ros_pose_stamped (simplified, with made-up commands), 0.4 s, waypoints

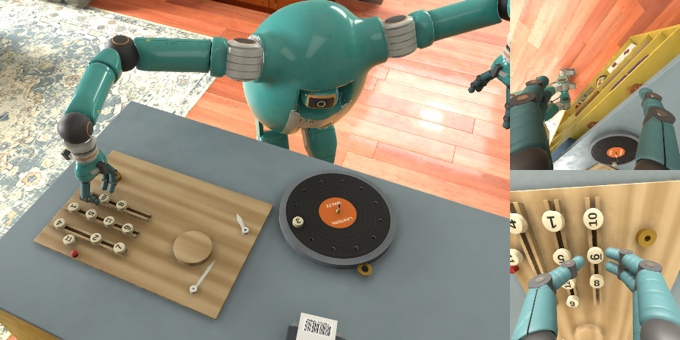R 308 -666 50, 0 0 -100, -79 61 0, 30, tips 0 -24 146, 12 23 147, -12 23 147. L 370 382 186, 0 0 -100, 100 -2 0, 126, tips 0 75 145, 12 -74 147, -12 -74 146. Base. Camera 1119 -456 986, -64 16 -75, 24 97 0
right_pose: {position: {x: 0.3076, y: -0.6658, z: 0.0503}, orientation: {x: 0.443, y: -0.897, z: 0.001, w: 0.001}}
right_gripper: {position: 0.0296}
right_thumb: {thumb_x: 0.0000, thumb_y: -0.0240, thumb_z: 0.1457}
right_index: {index_x: 0.0115, index_y: 0.0229, index_z: 0.1468}
right_middle: {middle_x: -0.0115, middle_y: 0.0226, middle_z: 0.1467}
left_pose: {position: {x: 0.3703, y: 0.3817, z: 0.1856}, orientation: {x: -0.713, y: -0.702, z: -0.002, w: 0.001}}
left_gripper: {position: 0.1261}
left_thumb: {thumb_x: 0.0000, thumb_y: 0.0752, thumb_z: 0.1453}
left_index: {index_x: 0.0115, index_y: -0.0741, index_z: 0.1466}
left_middle: {middle_x: -0.0115, middle_y: -0.0737, middle_z: 0.1464}
base: {forward: 0.0000, left: 0.0000, turn_left: 0.000}

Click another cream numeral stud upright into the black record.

right_pose: {position: {x: 0.3076, y: -0.6658, z: 0.0363}, orientation: {x: 0.440, y: -0.898, z: 0.001, w: 0.002}}
right_gripper: {position: 0.0295}
right_thumb: {thumb_x: 0.0000, thumb_y: -0.0241, thumb_z: 0.1457}
right_index: {index_x: 0.0115, index_y: 0.0226, index_z: 0.1467}
right_middle: {middle_x: -0.0115, middle_y: 0.0225, middle_z: 0.1466}
left_pose: {position: {x: 0.3704, y: 0.3814, z: 0.1852}, orientation: {x: -0.713, y: -0.701, z: 0.002, w: -0.002}}
left_index: {index_x: 0.0115, index_y: -0.0733, index_z: 0.1462}
left_middle: {middle_x: -0.0115, middle_y: -0.0737, middle_z: 0.1463}
base: {forward: 0.0000, left: -0.0001, turn_left: 0.000}
